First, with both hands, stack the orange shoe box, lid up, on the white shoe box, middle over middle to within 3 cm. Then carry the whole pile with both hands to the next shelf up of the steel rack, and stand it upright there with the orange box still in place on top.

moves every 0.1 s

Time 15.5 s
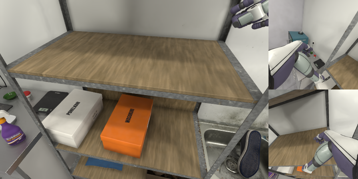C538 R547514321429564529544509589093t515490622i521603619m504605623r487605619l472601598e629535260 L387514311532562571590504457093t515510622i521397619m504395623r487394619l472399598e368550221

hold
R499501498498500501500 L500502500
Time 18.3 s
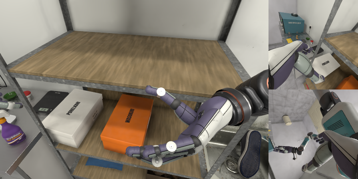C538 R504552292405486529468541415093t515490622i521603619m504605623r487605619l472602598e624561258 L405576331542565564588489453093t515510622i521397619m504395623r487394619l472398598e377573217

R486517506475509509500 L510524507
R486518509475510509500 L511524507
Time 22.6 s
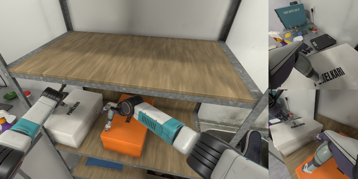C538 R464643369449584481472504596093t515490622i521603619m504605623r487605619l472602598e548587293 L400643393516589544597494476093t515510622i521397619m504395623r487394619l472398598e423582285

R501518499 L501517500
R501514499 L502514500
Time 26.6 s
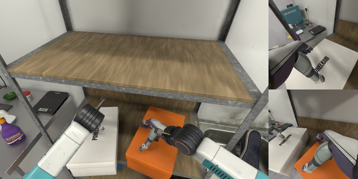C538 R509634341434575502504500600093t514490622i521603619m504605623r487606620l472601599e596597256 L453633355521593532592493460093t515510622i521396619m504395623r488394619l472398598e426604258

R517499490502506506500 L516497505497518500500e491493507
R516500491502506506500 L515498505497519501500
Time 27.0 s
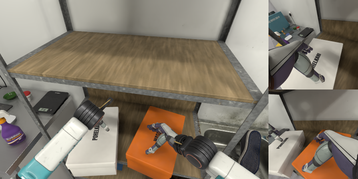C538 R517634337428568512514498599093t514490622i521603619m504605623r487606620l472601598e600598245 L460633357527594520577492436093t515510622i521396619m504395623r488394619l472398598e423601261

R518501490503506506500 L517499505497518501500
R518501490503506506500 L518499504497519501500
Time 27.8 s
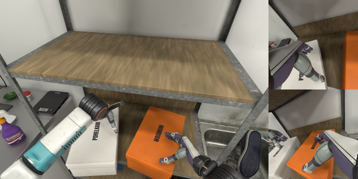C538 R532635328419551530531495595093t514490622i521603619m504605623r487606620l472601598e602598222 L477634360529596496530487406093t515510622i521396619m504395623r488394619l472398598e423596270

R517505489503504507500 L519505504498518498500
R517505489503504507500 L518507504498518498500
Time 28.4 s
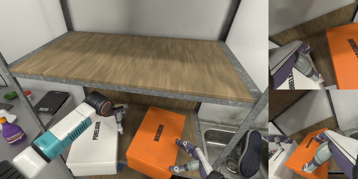C538 R541639323415538537538494592093t514490622i521603619m504605623r487606620l472601598e603595213 L487639362528594482496482402093t515510622i521396619m504395623r488394619l472398598e426592277

R504503500 L505504502500504499500
hold
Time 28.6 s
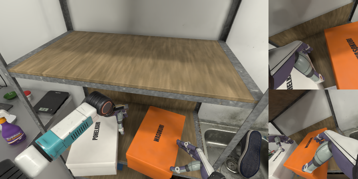C538 R542639323415538538539495592093t514490622i521603619m504605623r487606620l472601598e604595213 L488640362528594481493483402093t515510622i521396619m504395623r488394619l472398598e427592277

L500499499500500500500
hold
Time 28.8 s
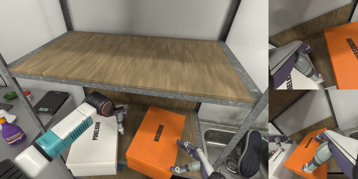C538 R542639323415537538538495592093t514490622i521603619m504605623r487606620l472601598e604595213 L488640362528594481493483402093t515510622i521396619m504395623r488394619l472398598e427592277

hold
L499500499
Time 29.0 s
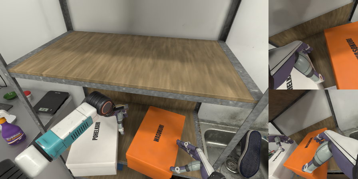C538 R542639323415538538538495592093t514490622i521603619m504605623r487606620l472601598e604595213 L488640362528594481493483402093t515510622i521396619m504395623r488394619l472398598e427592277

R501500498500500501500 L501501498
R505501495500500502500 L505505498501503500500
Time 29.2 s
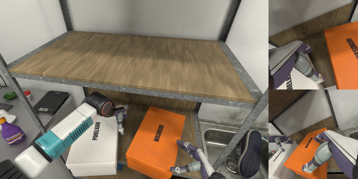C538 R542639322415537538538495592093t514490622i521603619m504605623r487606620l472601598e604595213 L489640361528594482493483402093t515510622i521396619m504395623r488394619l472398598e427592277

R510505494500500503500 L510511498501507500500
R514510493501501504500 L514518497501509499500
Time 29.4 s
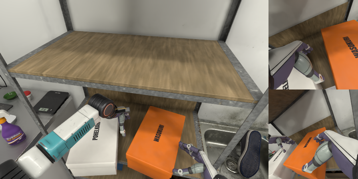C538 R545641321414534538539496592093t514490622i521603619m504605623r487606620l472601598e606593213 L491643361527594480487484402093t515510622i521396619m504395623r488394619l472398598e428592277

R514517493501501505500 L516523496502511499500
R511525495500500506500 L516528494502513499500
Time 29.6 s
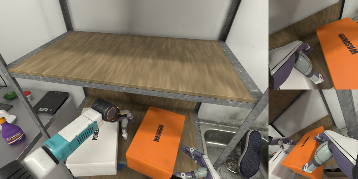C538 R547645319413531539540497592093t514490622i521603619m504605623r487606620l472601598e606593213 L495649360526594479477485404093t515510622i521396619m504395623r488394619l472398598e431593277

R508531500500500506500 L514530495502512498500
R504536505500501505500 L513531495502510498500
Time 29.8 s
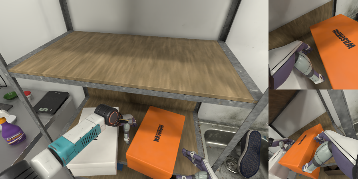C538 R549652320412527539540498592093t514490622i521603619m504605623r487606620l472601598e606594217 L498656359526594478469487406093t515510622i521396619m504395623r488394619l472398598e434594278

R499536507500501504500 L509528495502509499500
R497531507 L506522496501507499500
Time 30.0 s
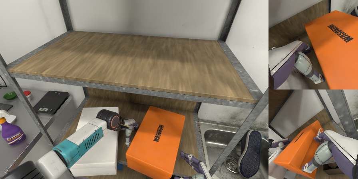C538 R548660321411524539540500592093t514490622i521603619m504605623r487606620l472601598e602598222 L500662358525594478462488408093t515510622i521396619m504395623r488394619l472398598e437595277

R496523506500500501500 L504515497501504499500
R495513504500500501500 L505508497501502500500
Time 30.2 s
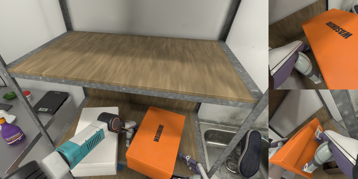C538 R548665323411523539540500592093t514490622i521603619m504605623r487606620l472601598e599600226 L501665357525594478460489409093t515510622i521396619m504395623r488394619l472398598e439595277

R494505503 L505503496
R491502503 L507500496500500500500
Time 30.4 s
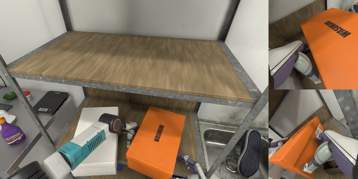C538 R546665324411523539540500592093t514490622i521603619m504605623r487606620l472601598e598601228 L502665357524594478460489409093t515510622i521396619m504395623r488394619l472398598e440595278

R490501505 L508500497
R489499506t501500500 L508500496
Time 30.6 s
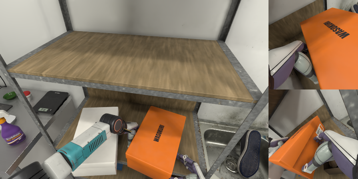C538 R545666325411523540541500591093t515489622i521603619m504605623r487606620l472601598e597602228 L503665357524595478460489409093t512509622i518395618m504395623r488394619l472398598e440595278

R488499505 L510500495
Rt501502500 Lt505501500i503502501
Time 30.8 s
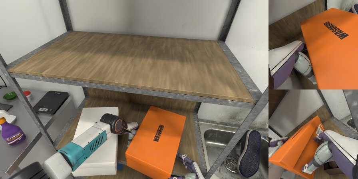C538 R544666325411524540541500591093t515488622i521603619m504605622r487606620l472601598e596602228 L503665357524595478461489409093t508509622i516395618m503395623r488394619l472398598e441595278

Lt508501500i505503501
R491499503500499501500 Lt510502500
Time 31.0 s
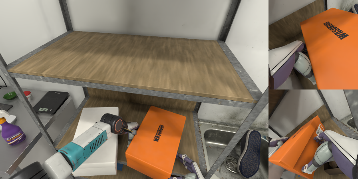C538 R544666325412524540541500591093t515489621i521603619m504605622r487606620l472601598e596603228 L503665357524595478461489409093t508509621i516395618m503395623r488394619l472398598e441595278

L509501495t511502500i507503502
R492496503t501503501 L509498494t513502500i507504502
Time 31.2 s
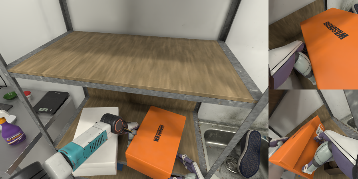C538 R544666325412524540541500591093t514489621i521603619m504605622r487606620l472601598e596603227 L503665356524595478461489409093t508509621i516394618m503395623r488394619l472398598e441595278

R491488502500498501500 L507490493499500499500t514503500i508505502
R491478502501496501500t502504501 L505480490499499498500t515503501
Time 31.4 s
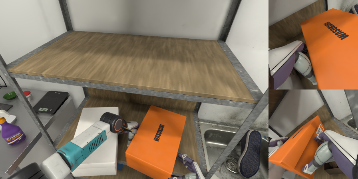C538 R544663324411524539541501591093t513489621i521603619m502605622r487606620l472601598e597602226 L503662356524595478462488408093t509509621i517395618m503395623r488394619l472398598e439596277

R491467501501494501500m501501501 L503469486500497498500t516503501i509505503e479502491
R491458500501493501500t504504501m502501501 L501462483499495498500t517502501i509506503
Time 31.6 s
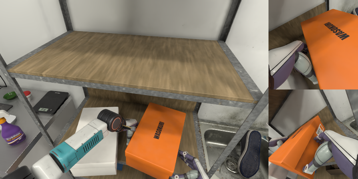C538 R544656324410524536537501593093t512489621i520604619m502605623r487606620l472601598e601599225 L501655354525595479465489407093t510509622i517395618m504395623r488394619l472398598e434596275

R490453499501492501500t505504501 L500457480499494497500t518502500i509506502
R488451500501491501500t506504501i501500500 L498456479499494496500i510506502
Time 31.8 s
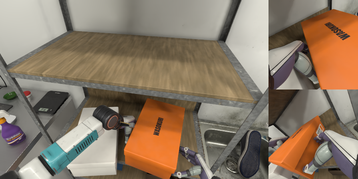C538 R543647323408525531532501595093t512489621i521604619m502605623r487606620l472601598e607594224 L499645351528594481471489405093t511510622i518396619m504395623r488394619l472398598e428596273

R484452501501490502500t507504501m503500501 L495456479498493496500t519502499i510506502
R478457503501490502500 L490461481498493497500t519502499i510506502
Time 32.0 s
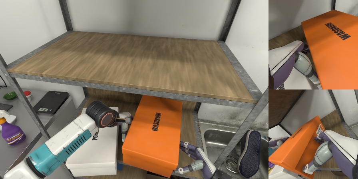C538 R541637323406524525526501597093t512489621i521604619m503606623r487606620l472601598e613588226 L495636348530594482477489403093t511510622i519396618m504395623r488394619l472398598e423596270

R470465507501491502500t508505501 L483469486499493497500t520502499i511506502
R462475510501491502500i501500500m503500500 L476479490499494497500i511507502
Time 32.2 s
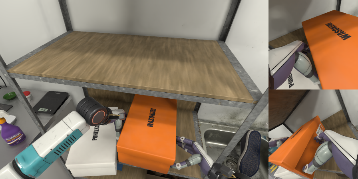C538 R536631324405524520521501598093t512490621i521604619m503606623r487606620l472601598e616585229 L488630346532593484483489402093t512510621i520395618m504395623r488394619l472398598e417595267

R454485514501491502500t509505501m503499500 L469490495499495498500t521502500i511507502
R448492515501492501500i501500500 L465497498499496498500t521502500
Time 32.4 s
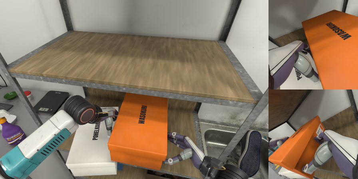C538 R528630327404524514515501599093t513490621i521604619m503606623r487606620l472601598e615586235 L479629347532593485488489401093t513510622i521396618m504395623r488394619l472398598e412594265

R445495516501493501500m503499501 L463500499499496497500i510508502
R444496516501494502500t508505501i501499500m503499501 L462500500500496496500t521502499
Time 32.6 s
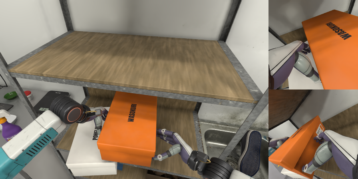C538 R518629330403524510511500599093t514489621i522604619m504606623r487606620l472601598e611589242 L468628348534593486492489401093t513510622i521395618m504395623r488394619l472398598e406592262

R443495514500494502500 L462499499500496496500i509510502e476490486
R442493511500494501500t508505502m503499501 L463498497500496496500i509512503
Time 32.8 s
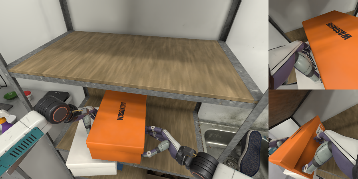C538 R508629333403524506507501600093t514489621i522604619m504606623r487606620l472601598e606592248 L457628349536593488496489401093t514510622i522396618m504395623r488394619l472398598e400589258

R442492510501494501500 L463496497500496495500t521501498i508512503
R442491509501494501500t509506502i499500501 L463496496500496495500i508514504
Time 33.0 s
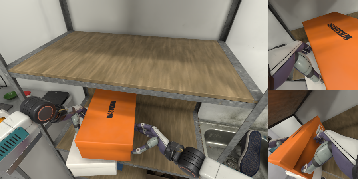C538 R498628335403524503503500600093t515488622i522603619m504604623r487606620l472601598e601594254 L446627349539592490499489401093t514512621i522397619m504395623r488394619l472398598e395586255

R443492507500493501500t508508502 L465498495500496495500i508515504
R448494505500494502500m502501500 L471499495500496495500
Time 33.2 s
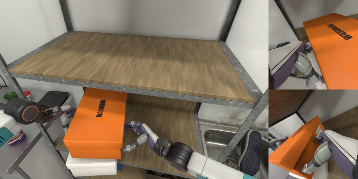C538 R489627337403524499499500600093t516487621i521603619m504603624r487606620l472601598e596596260 L436626348541591491503489401093t515512621i522397619m504395623r488394619l472398598e391584251

R458496503500496502500t507509502 L482501496499497496500t520498499
R469499501500497501500t507510502m502502500 L494504497500499497500t520498500i507514503
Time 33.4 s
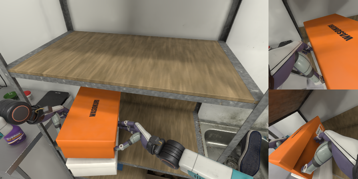C538 R483628338403524497497501600093t516487621i521603619m504604623r487606620l472601598e591597263 L431626348542590492505489401093t515512621i522398619m504395623r488394619l472398598e388582249

R479504499m502502500 L504510497t520497500
R485508497501498502500t507511502m502502500 L511513496
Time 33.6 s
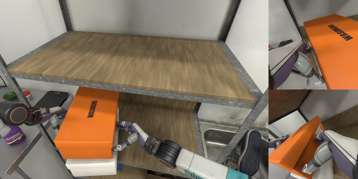C538 R482630338403524496496501600093t516488621i521604619m504604623r487606620l472601598e589597265 L429629348542590492506489401093t515512621i522398619m504395623r488394619l472398598e388582248

R487509497 L513515496t519496500
R487510499t506511502m502502500 L512516497t519496500
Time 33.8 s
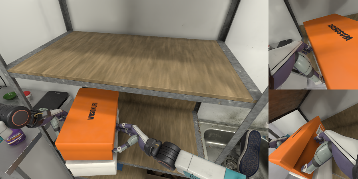C538 R482633338403524496496500600093t516488622i521604619m504605623r487606620l472601598e588597266 L429632348542590492506489401093t515512621i522398619m504395623r488394619l472398598e388583248

R487510499t506511502 L512515497t519496500
R487506498 L513512497i506513503
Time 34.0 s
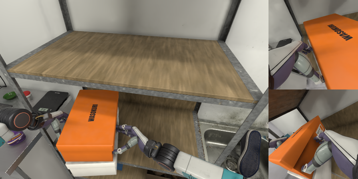C538 R482636338403524496495500600093t516489622i521604619m505605623r487606620l472601598e587598266 L429634348542590493506489401093t515511622i522397619m504395623r488394619l472398598e389584248

R488501497 L513507496
R488499497t505511502
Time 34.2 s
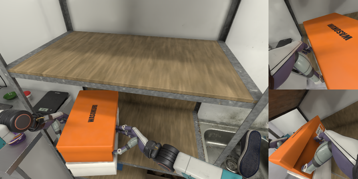C538 R482636338403524496495499600093t516489622i521604619m505606623r487606620l472601598e586598266 L429635348542590493506490401093t515510622i522397619m504395623r488394619l472398598e390584248

Rt505510502m501501500 L514502498
hold
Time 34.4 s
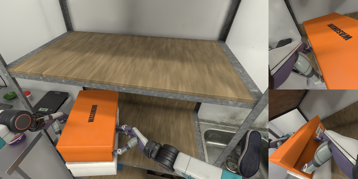C538 R482636338403524496496499600093t516489622i521604619m506606623r487606620l472601598e586598266 L429635348542590493506490401093t515510622i522397619m504395623r488394619l472398598e390585247

R491498498 L512501497
R496498499t504510502m500500501 L506501497i505514503
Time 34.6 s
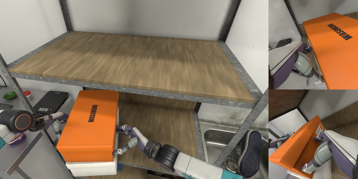C538 R482636338403524496495500600093t517490622i521604619m506606622r487606620l472601598e586598266 L429635348543590493505490401093t516511622i523397619m504395623r488394619l472398598e390584247

R502498499 L499501497
R507498500t503509502m499499500 L494501497
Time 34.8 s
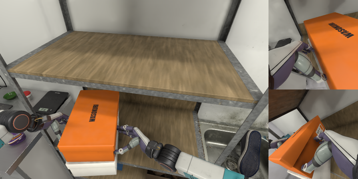C538 R484636338403523495495500600093t517492622i521604619m506607623r487606620l472601598e588597266 L428636348544590492504489401092t525508622i526408622m504395623r488394619l472398598e389584247

R509499500 L490501498t511499499i502508501
R509501501500501499500t501504501m499499500 L489501499500499499500t507501499i497491498
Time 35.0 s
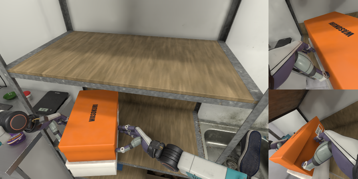C538 R486636338403523495495500600092t519498624i521604619m505605623r487606620l472601598e589596266 L426636347544589492504489401090t533508621i527412622m504395623r488394619l472398598e389584246

R508505502502501497500t498497500 L491504499t492502500i496487497
R505510503504500495500t496493499 L494510499501500498500t487502501i495486497
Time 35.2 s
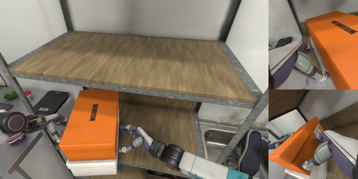C538 R487638339404526496495498600093t518496624i521604619m504605623r487606620l472601598e590596267 L424638347545589493505489401093t530509622i524401620m504395623r488394619l472398598e388584247

R502516507506500492500t496493498 L497516501503500498500t485502501i496494499
R502519511507501490500 L499520503503500498500t489500500i498497499
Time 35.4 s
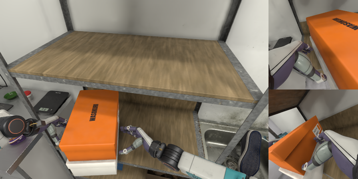C538 R487642341405533498495493600093t516492623i521604619m504605623r487606620l472601598e588597267 L423642348546588495504492400093t520511622i522397619m504395623r488394619l472398598e389585246

R501521511508502489500 L500521503503500497500t493500500
R500522509508502489500 L500521502504500497500
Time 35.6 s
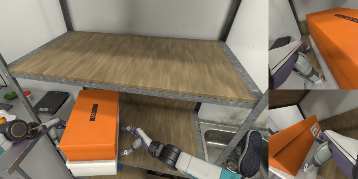C538 R488647344409540501496487599093t515490622i521604619m504605623r487606620l472601598e585598267 L424646349549587497504494400093t516510622i521396619m504395623r488394619l472398598e392587246

R499522509508502489500 L499521501504499497500
R498522509508502489500 L500522501504499497500
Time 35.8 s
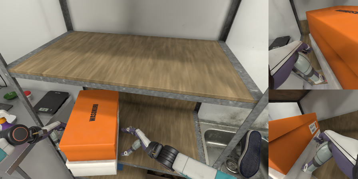C538 R488652346412548505496481598093t515490622i521604619m504605623r487606620l472601598e582600266 L423651349551586500505497400093t515510622i521396619m504395623r488394619l472398598e394590246

R497521509509502490500 L501522500504500497500
R496522509509503490500 L501522500504500497500
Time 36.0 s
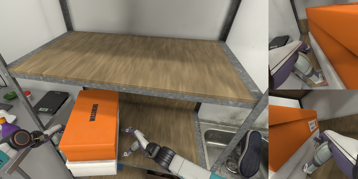C538 R487658348416554510495475597093t515490622i521604619m504605623r487606620l472601598e577603265 L424656349553585502504500400093t515510622i521396619m504395623r488394619l472398598e397592246

R495522509508504489500 L503521502504500497500
R494521509508504489500 L505521502503500497500
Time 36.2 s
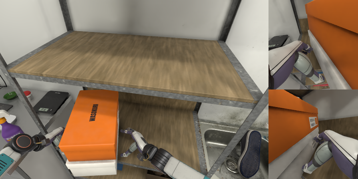C538 R486663351421560516496469595093t515490622i521604619m504605623r487606620l472601598e571606264 L425661350555583504504503400093t515510622i521396619m504395623r488394619l472398598e400595247

R493520508507503491500 L506519502503500498500
R493516506505503493500 L506515502503500498500
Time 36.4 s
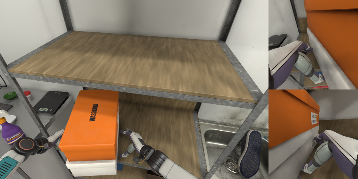C538 R485667352426564520496465594093t515490622i521604619m504605623r487606620l472601598e564608262 L426665350556582506504505400093t515510622i521396619m504395623r488394619l472398598e404597248

R492510503504502495500 L507510501
R491504501 L509504500
